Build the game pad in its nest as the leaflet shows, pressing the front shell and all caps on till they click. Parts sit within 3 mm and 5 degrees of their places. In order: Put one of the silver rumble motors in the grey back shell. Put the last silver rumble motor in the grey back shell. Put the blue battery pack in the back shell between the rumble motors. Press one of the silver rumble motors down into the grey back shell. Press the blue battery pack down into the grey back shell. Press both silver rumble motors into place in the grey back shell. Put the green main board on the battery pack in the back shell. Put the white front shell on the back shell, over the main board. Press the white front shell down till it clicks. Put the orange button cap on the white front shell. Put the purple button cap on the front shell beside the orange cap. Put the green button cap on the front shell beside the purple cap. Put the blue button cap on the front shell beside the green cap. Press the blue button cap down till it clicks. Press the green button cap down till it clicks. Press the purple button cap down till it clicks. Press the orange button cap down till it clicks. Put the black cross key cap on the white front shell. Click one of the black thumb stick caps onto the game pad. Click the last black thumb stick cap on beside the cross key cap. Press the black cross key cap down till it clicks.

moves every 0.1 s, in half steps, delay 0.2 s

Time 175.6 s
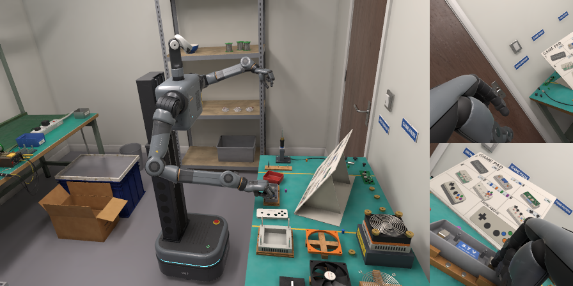C526 R546722545550586494584450479000t523544581i523547624m506544575r487540567e415681566 L579640733531590470423542547007t516471624i525437625m506456575r487460567e468639781

R509498495 L499498498
R503512496i500499500
R500528500
R500534500
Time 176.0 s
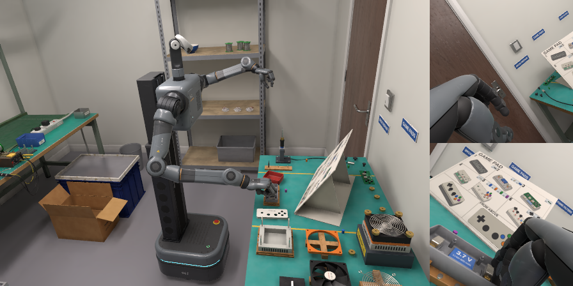C526 R548721544550587494584450479000t523544581i523547624m506544575r487540567e417681565 L579640733531590470423542547007t516471624i525437625m506456575r487460567e468639781

R500532500
R502532499
L507504496
R504530500
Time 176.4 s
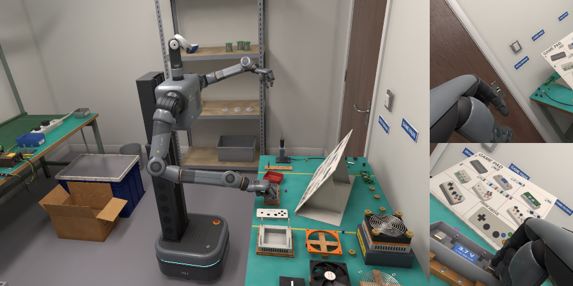C526 R547723544552585493583448479000t523544581i524549624m506544575r487540567e418682567 L578640734531590470423543547007t516471624i525437625m506456575r487460567e468639781

R504528500 L505502497
R503508501
R501490502
R497486506i500497499
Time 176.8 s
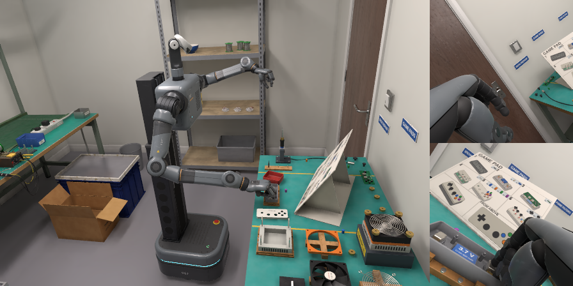C526 R547722544551586493583449479000t523544581i524549624m506544575r487540567e418682566 L578640734531590470423542547007t516471624i525437625m506456575r487460567e468639781

R488488511
R484498509i500499500 L497498499
R493510504
R500528500
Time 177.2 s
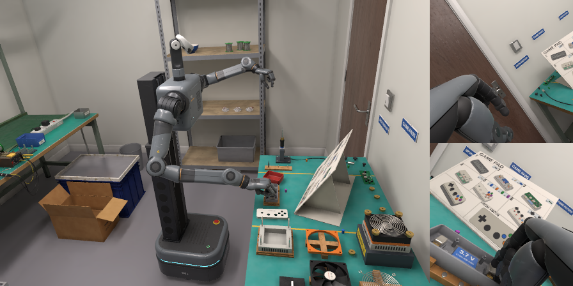C526 R546721546550587494584450479000t523544581i523547624m506544575r487540567e415681566 L579640733531590470423542547007t516471624i525437625m506456575r487460567e468639781

R504536498
R500530500
R499530498
Ri500499500
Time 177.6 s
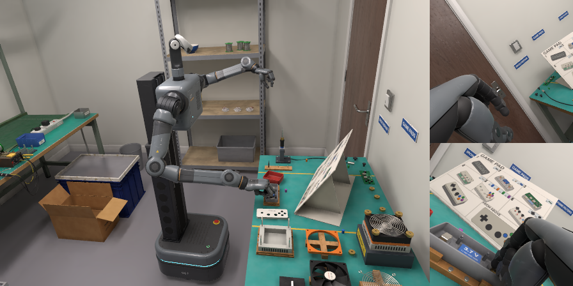C526 R545723546551586493583449480000t523544581i524548624m506544575r487540567e416682568 L578640733531590470423542547007t516471624i525437625m506456575r487460567e468639781

R505528497 L507502496
R504526498 L506502499
R504512498
R505496497
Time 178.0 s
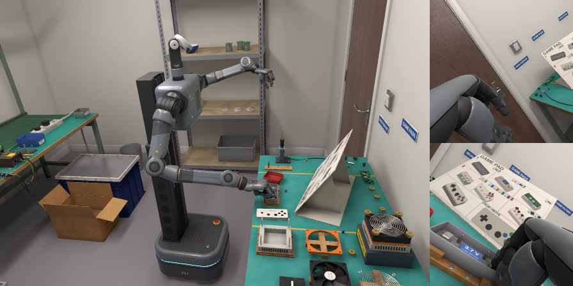C526 R545723546551586493583448479000t523544580i524548624m506544575r487540567e416682569 L578640734531590470423542547007t516471624i525437625m506456575r487460567e468639781

R517488493
R522486490i500499500
R514498492
R503512496 L499500498
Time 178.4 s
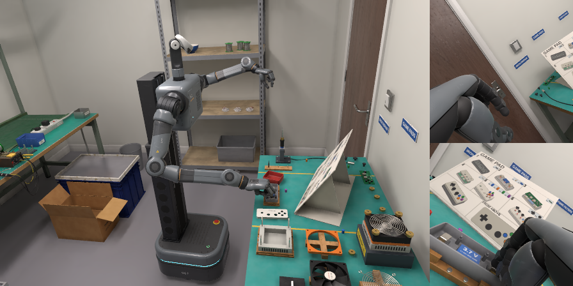C526 R548721545550587494584450479000t523544581i524547624m506544575r487540567e418681566 L579640733531590470423542547007t516471624i525437625m506456575r487460567e468639781

R497516499 L499500498
R493514499
R491516500
R491516500
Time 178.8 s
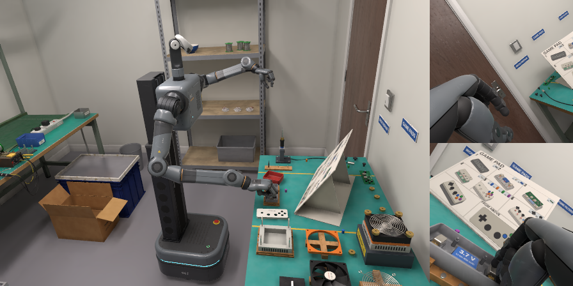C526 R548722545550586494584450479000t523544581i524548624m506544575r487540567e418682566 L578640733531590470423542547007t516471624i525437625m506456575r487460567e468639781

R493516499i500497499
hold
hold
hold
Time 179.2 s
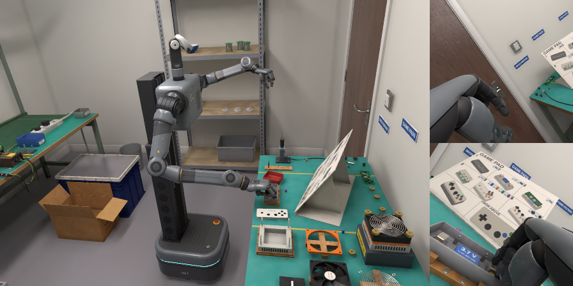C526 R547723545551586494584449479000t523545581i524552625m506544575r487540567e417682567 L578640733531590470423542547007t516471624i525437625m506456575r487460567e468639781

R502500499i499494498
R504486498i499493498
R510486497i499492497
R512492498i500496499
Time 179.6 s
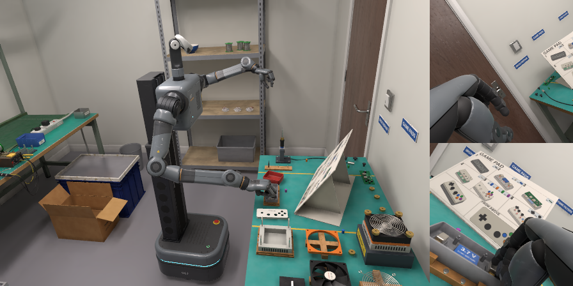C526 R547722545550587494584450479000t523544580i524548624m506544575r487540567e417681566 L579640733531590470423542547007t516471624i525437625m506456575r487460567e468639781

R511502499i500499500
R509506500i500501500
R503510501
R496510500 L500500500
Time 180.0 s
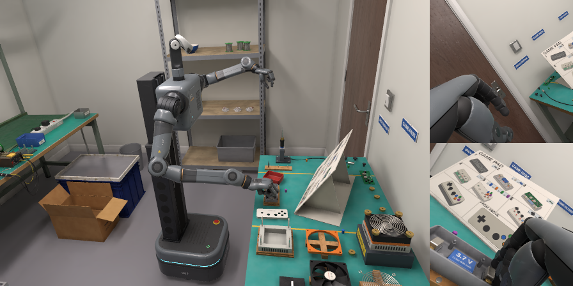C526 R550721544550587494584450479000t523544580i523547624m506544575r487540567e419681565 L579640733531590470423542547007t516471624i525437625m506456575r487460567e468639781

R487508501i500501500
R483508502i500499500
R483508502
R485506502i500499500 L501500497
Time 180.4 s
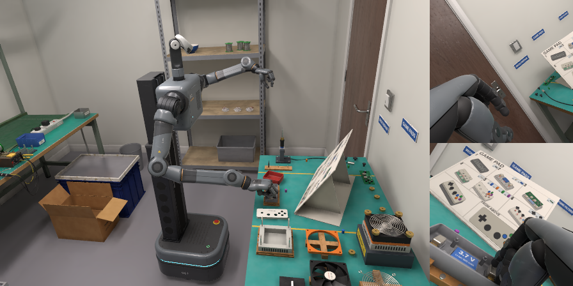C526 R548722545550586494584450479000t523544581i524548624m506544575r487540567e418682566 L578640733531590470423542547007t516471624i525437625m506456575r487460567e468639781

Ri500497499
hold
R497506499i500495498
Ri500495498
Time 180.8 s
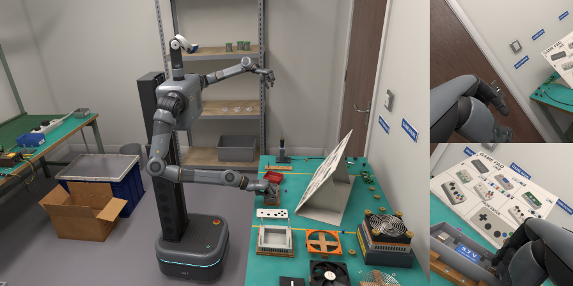C526 R546722545550586494584450479000t523544581i524550625m506544575r487540567e416682567 L579640733531590470423542547007t516471624i525437625m506456575r487460567e468639781

R499504498
R502496499
R506490499
R511488496
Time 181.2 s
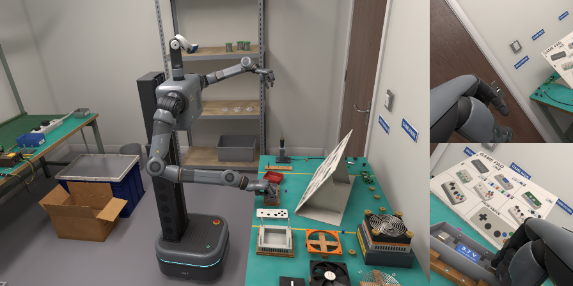C526 R546722545550587494584450479000t523544581i523547624m506544575r487540567e416681567 L579640733531590470423542547007t516471624i525437625m506456575r487460567e468639781

R516492496i500501500
R516500496
R513504499 L499500503
R509508500
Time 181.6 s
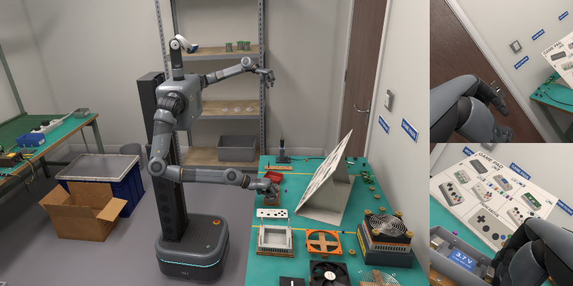C526 R550721544550587494584450479000t523543581i523547624m506544575r487540567e419681565 L579640733531590470423542547007t516471624i525437625m506456575r487460567e468639781

R502510499
R500510500
R500510500i500501501
R499510498
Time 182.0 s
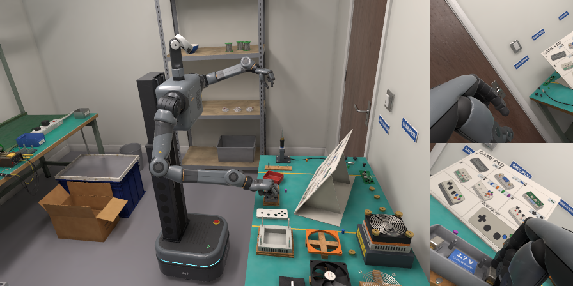C526 R550722544550586494584450479000t523544581i524547624m506544575r487540567e420682566 L578640733531590470423542547007t516471624i525437625m506456575r487460567e468639781

hold
Ri500499500
Ri500501500
hold
R497508499i500500501
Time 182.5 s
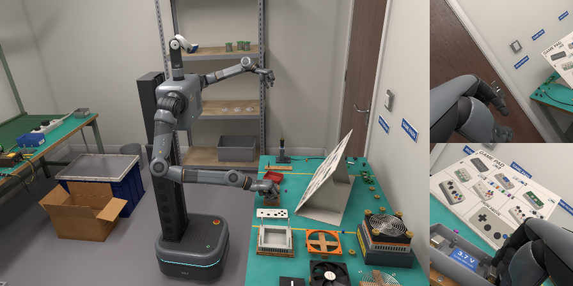C526 R550723544550586494584450479000t523544581i524548624m506544575r487540567e420682566 L578640733531590470423542547007t516471624i525437625m506456575r487460567e468639781

R494508501i500503501
R491508500i500501501 L503500496
R491508500i500496498
R491508500i499494498
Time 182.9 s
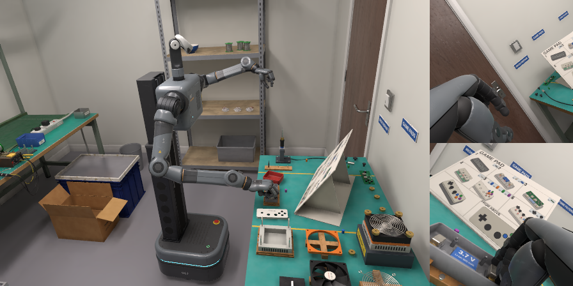C526 R549723544550586494584450479000t523544581i524551625m506544575r487540567e419682566 L578640733531590470423542547007t516471624i525437625m506456575r487460567e468639781

R491508500i500494498
R489508501i499493498
R489508501i499492497
R489510501i499491497
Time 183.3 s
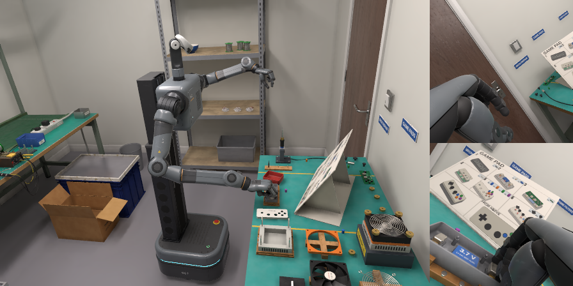C526 R548723545550586494584449479000t523545581i524555626m506544575r487540567e418682567 L579640733531590470423542547007t516471624i525437625m506456575r487460567e468639781

R489510501i499485495
Ri499483494
Ri498482493
R491510500i498482493
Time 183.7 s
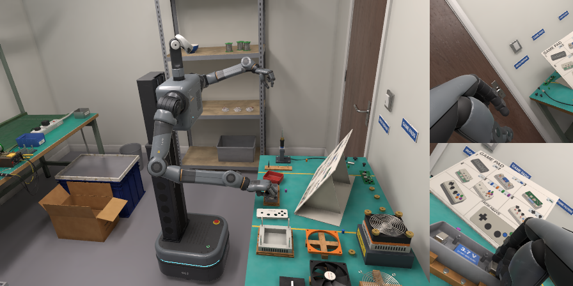C526 R548723545551586494584449479000t523545581i524555626m506544575r487540567e417682567 L579640733531590470423542547007t516471624i525437625m506456575r487460567e468639781

Ri499488495
R496510500i499486494
R499500498i499487495
R504490498i499486494
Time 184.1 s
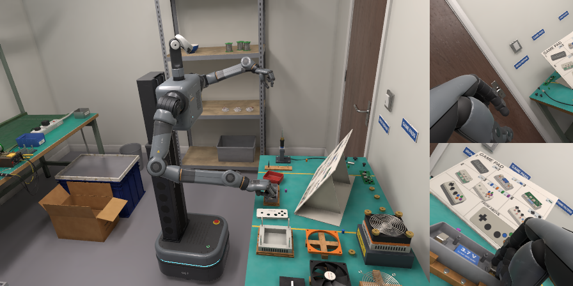C526 R547723545550586494584449479000t523545581i524550625m506544575r487540567e417682567 L579640733531590470423542547007t516471624i525437625m506456575r487460567e468639781

R510488497i499486494
R514492497i500495498
R512500498i500502501 L498500501
R507506501i500502501
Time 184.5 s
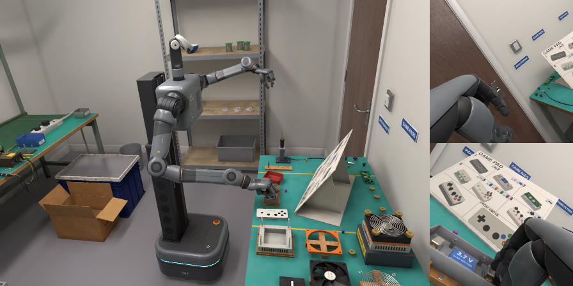C526 R549721544550587494584450479000t523543581i523544623m506544575r487540567e419681565 L579640733531590470423542547007t516471624i525437625m506456575r487460567e468639781

R503512501i500502501
R500514500
R499516498 L500500500
R497520499i500499500
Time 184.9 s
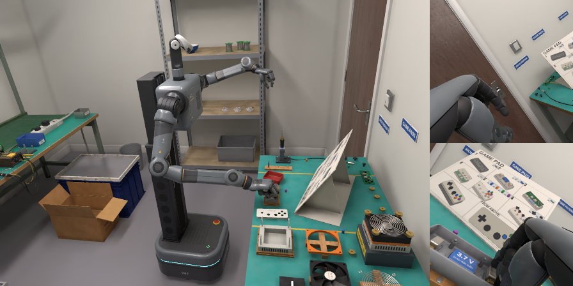C526 R550723544550586494584450479000t523544581i524548624m506544575r487540567e420682566 L578640733531590470423542547007t516471624i525437625m506456575r487460567e468639781

R496518500
R491518500
R491518500
R491518500
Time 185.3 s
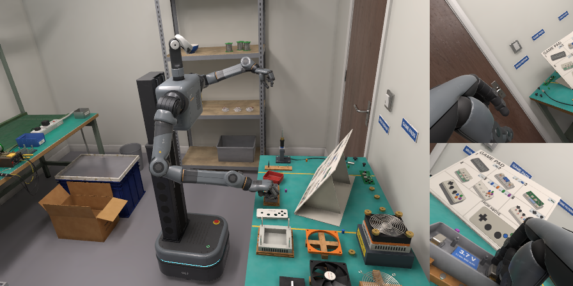C526 R550723544551586493584449479000t523544581i524551625m506544575r487540567e420683567 L578640733531590470423542547007t516471624i525437625m506456575r487460567e468639781

R491510500i499492497
R488508500t500499500i499491497
Ri499490496 L499498498
Rt500498501i499488496
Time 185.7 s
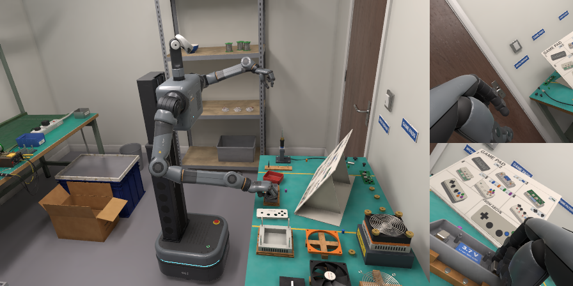C526 R549725545550586494584450479000t523545580i524554626m506544575r487540567e419683568 L579640733531590470423542547007t516471624i525437625m506456575r487460567e468639781

hold
R491508500i499486495
R493508499t500498501
R497506499
R503504496i499487495
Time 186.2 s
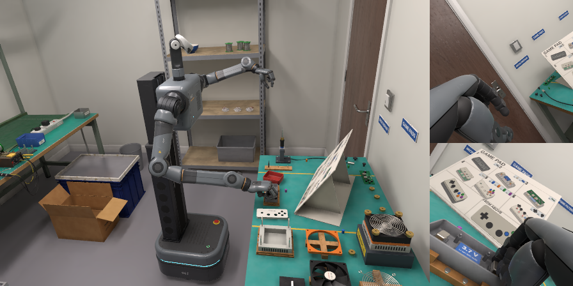C526 R549724545550586494584450479000t523545580i524553626m506544575r487540567e419683568 L579640733531590470423542547007t516471624i525437625m506456575r487460567e468639781

R505500497i499486494
R505496497i499487494
R503492496
R496488497t500501500i499489495e497490486
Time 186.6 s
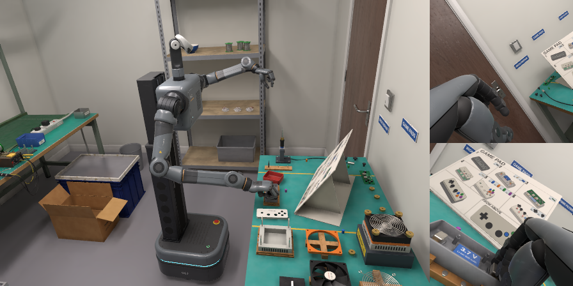C526 R550724544550587494584450479000t523543581i523546624m506544575r487540567e420683567 L579640733531590470423542547007t516471624i525437625m506456575r487460567e468639781

R491484500
R489484501
Ri499493497 L498500501
R496498500
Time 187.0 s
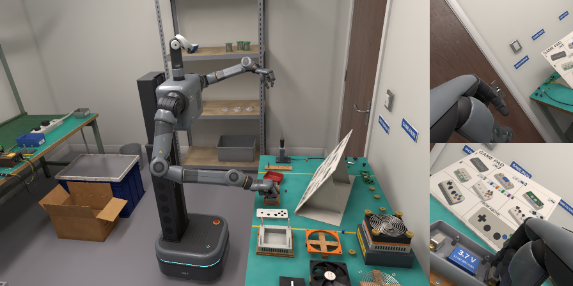C526 R550721544550586493584450479000t523543581i523544623m506544575r487540567e419681564 L579640733531590470423542547007t516471624i525437625m506456575r487460567e468639781

hold
Ri499494497
hold
R491498500
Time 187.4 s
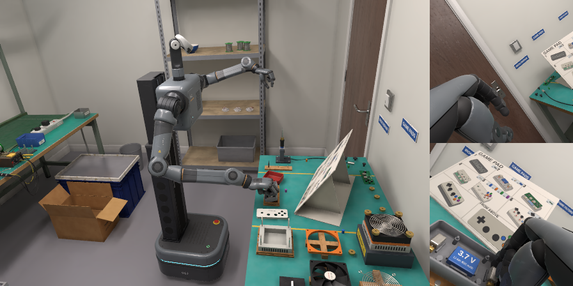C526 R550721544550587493584450479000t523543581i523545623m506544575r487540567e419681564 L579640733531590470423542547007t516471624i525437625m506456575r487460567e468639781

R485498502
R488506502
R491518500
R493528499i499493497 L499498498
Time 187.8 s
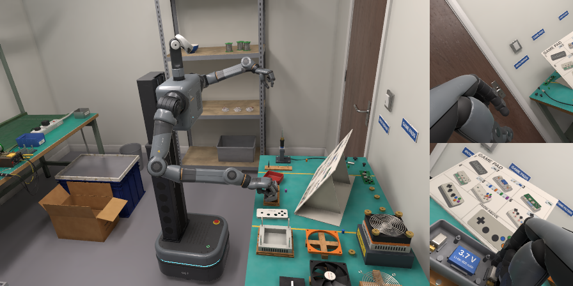C526 R549720545550586493584450479000t523543581i523547624m506544575r487540567e418681565 L579640733531590470423542547007t516471624i525437625m506456575r487460567e468639781

R493534499
R491526500
hold
Ri499489496
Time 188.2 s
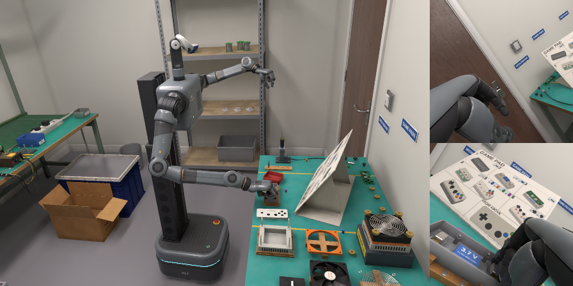C526 R549724545550586494584449479000t523544581i524551625m506544575r487540567e419682567 L579640733531590470423542547007t516471624i525437625m506456575r487460567e468639781

Ri499488495
R491508500i499487495
R497502499
R505496497
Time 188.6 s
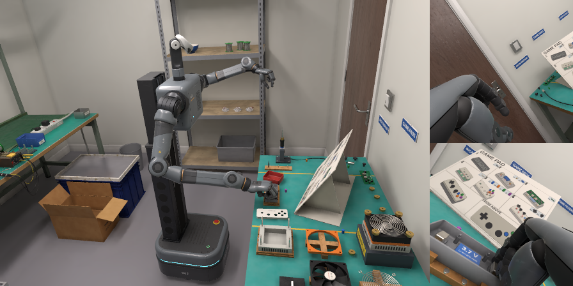C526 R549724545550586494584450479000t524545580i524552625m506544575r487540567e419682567 L579640733531590470423542547007t516471624i525437625m506456575r487460567e468639781

R507490496i499485494
R503482496i499487494
R496474493
R492470486
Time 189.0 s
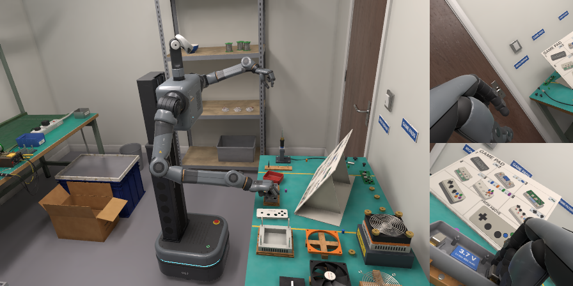C526 R550721544550587494584450479000t523544581i523544623m506544575r487540567e420681565 L579640733531590470423542547007t516471624i525437625m506456575r487460567e468639781

R488476482 L498500501
R489482483i500496498
R494490489i500504502
Ri501506503
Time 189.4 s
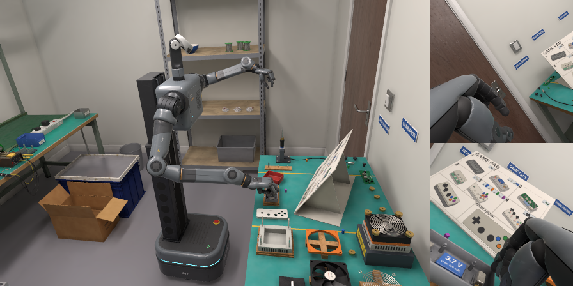C526 R548717541550587494584450479000t523543581i523540620m506544575r487540567e418678561 L579640733531590470423542547007t516471624i525437625m506456575r487460567e468639781

Ri500506503
hold
hold
hold
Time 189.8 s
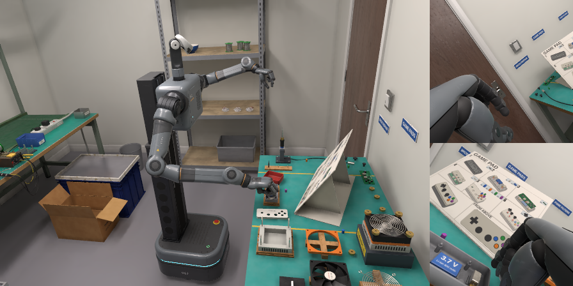C526 R548717540550587494584450479000t523544581i523547624m506544575r487540567e418677560 L579640733531590470423542547007t516471624i525437625m506456575r487460567e468639781

R499500498
hold
R496502497
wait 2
L499500498
R497504506
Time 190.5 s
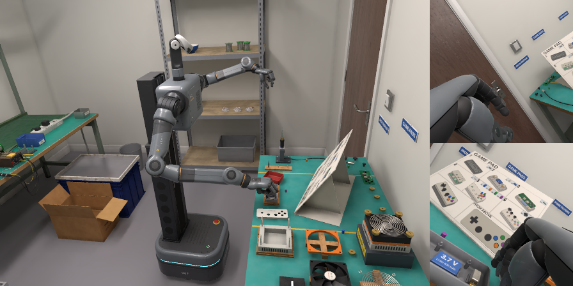C526 R548717540550587494584450479000t523544581i523547624m506544575r487540567e417677560 L579640733531590470423542547007t516471624i525437625m506456575r487460567e468639781

R493516520
R490524524
R493524520
R497522511
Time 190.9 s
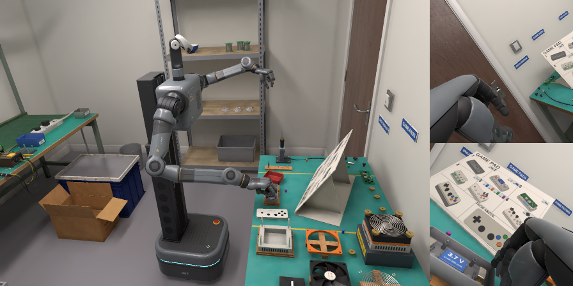C526 R547720543550587493584450479000t523544581i523547624m506544575r487540567e416679564 L579640733531590470423542547007t516471624i525437625m506456575r487460567e468639781

R499520503
R500518500
R499520498
R501520497
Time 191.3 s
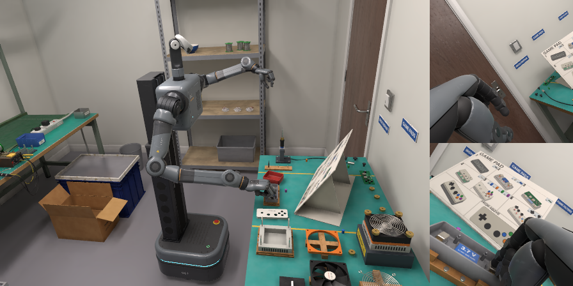C526 R546723545550586493584449479000t523544581i524549624m506544575r487540567e416681567 L578640733531590470423542547007t516471624i525437625m506456575r487460567e468639781

R501518497
Ri500498499
Ri500497499
R500516500 L504500498
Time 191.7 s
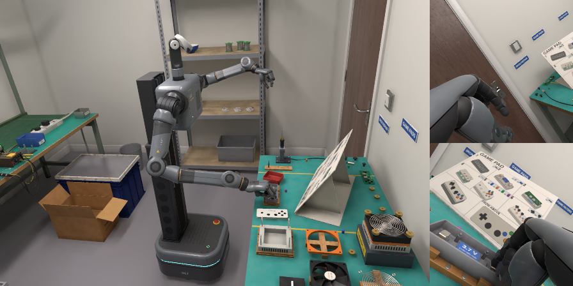C526 R546723545551586493584449479000t523544581i524549624m506544575r487540567e417682567 L578640733531590470423542547007t516471624i525437625m506456575r487460567e468639781

R500510500
R499496498
R502480495i500496499
R504466486
R504462482i500499500
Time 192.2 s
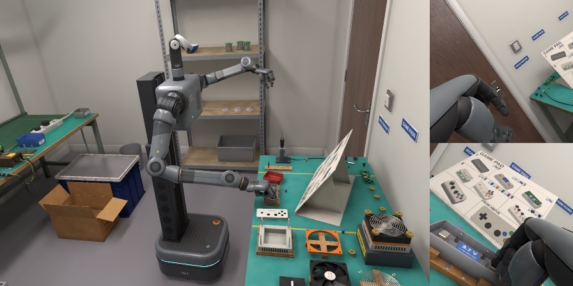C526 R546722544550587494584450479000t523544581i523547624m506544575r487540567e416681566 L579640733531590470423542547007t516471624i525437625m506456575r487460567e468639781

R502470483
R500482488i500501500
R502492495
hold
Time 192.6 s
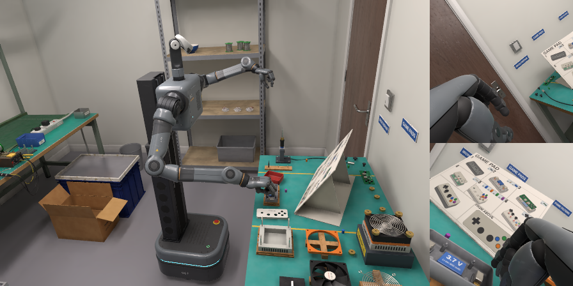C526 R547716541550587494584450479000t523544581i523547624m506544575r487540567e416677560 L579640733531590470423542547007t516471624i525437625m506456575r487460567e468639781

Ri500501500
hold
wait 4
R494480501
R488462502
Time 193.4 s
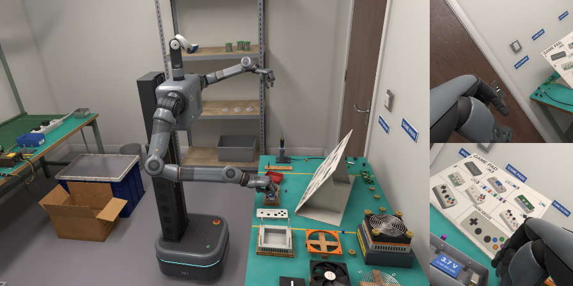C526 R547715541550587494584450479000t523543581i523547624m506544575r487540567e416677560 L579640733531590470423542547007t516471624i525437625m506456575r487460567e468639781

R471454502
R460462502
R468490504
R485514502
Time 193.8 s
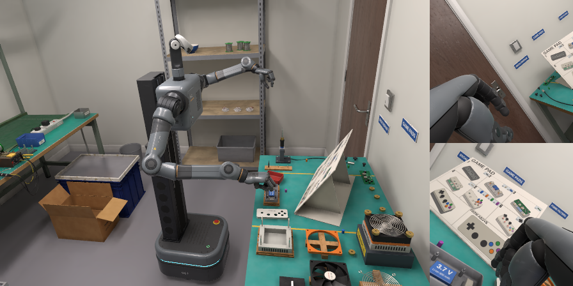C526 R543708541550587493584450479000t523543581i523547624m506544575r487540567e410672557 L579640733531590470423542547007t516471624i525437625m506456575r487460567e468639781

R496518502
hold
hold
hold
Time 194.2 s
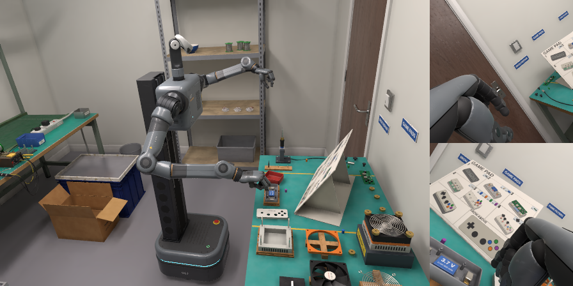C526 R540709542550586494584450479000t523543581i523547624m506544575r487540567e408673559 L579640733531590470423542547007t516471624i525437625m506456575r487460567e468639781

hold
hold
Rt500501502i500504502
R499500498t499500515i501518505
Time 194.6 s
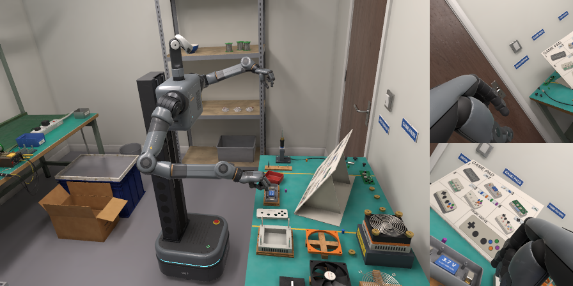C526 R540709542550587494584450479000t523543581i523547624m506544575r487540567e408673559 L579640733531590470423542547007t516471624i525437625m506456575r487460567e468639781

Rt497483536i504538504
Rt495454540i505549500
Rt495449526i504542496
Rt497459507
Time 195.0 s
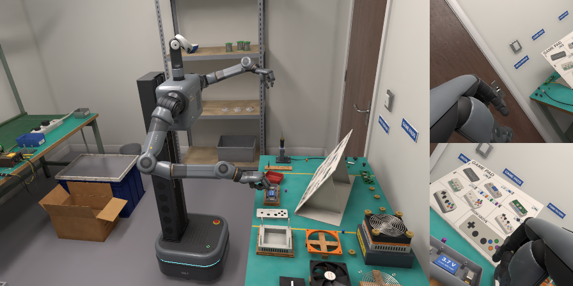C526 R540709542550587493584450479003t521538606i526571629m506544575r487540567e408673559 L579640733531590470423542547007t516471624i525437625m506456575r487460567e468639781

Rt498480498
hold
Rt500497499
hold
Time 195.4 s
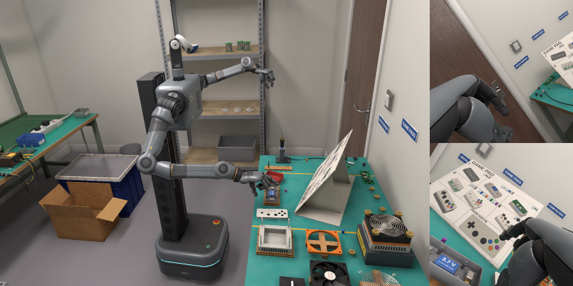C526 R540709542550587493584450479070t517489622i529605624m506544575r487540567e408673559 L579640733531590470423542547007t516471624i525437625m506456575r487460567e468639781

hold
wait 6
R502480495498502501500t500509502i499492502 L486510492
R502458487496506502500t500515502i499487502 L470522482
R502436483493508504500t500517501i499485501e503470469 L451532477
